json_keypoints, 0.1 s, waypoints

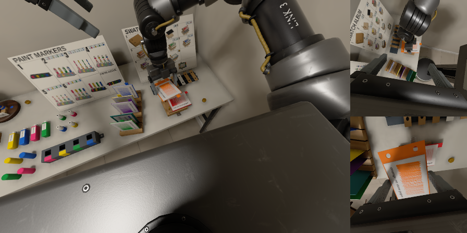R 474 -88 977, -24 -5 -97, 21 -98 0, 99. L 482 73 1282, 6 -55 -83, -100 -10 0, 110. Base. Head -18 65. Camera 109 -19 1428, 41 -13 -90, -30 -95 0
{"right": {"points": [502.1, -81.8, 1092.9, 461.0, -29.7, 976.5, 486.3, -146.0, 976.5]}, "left": {"points": [475.6, 139.4, 1381.9, 417.5, 67.1, 1281.8, 546.9, 79.5, 1282.2]}, "base": [0.0, 0.0, 0.000], "head": [-0.310, 1.129]}

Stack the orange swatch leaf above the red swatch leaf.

{"right": {"points": [493.9, -91.0, 1075.3, 445.8, -53.5, 957.5, 502.9, -151.4, 957.5]}, "left": {"points": [475.1, 140.1, 1381.9, 417.0, 67.8, 1281.8, 546.4, 80.2, 1282.2]}, "base": [0.4, 0.0, 0.000]}
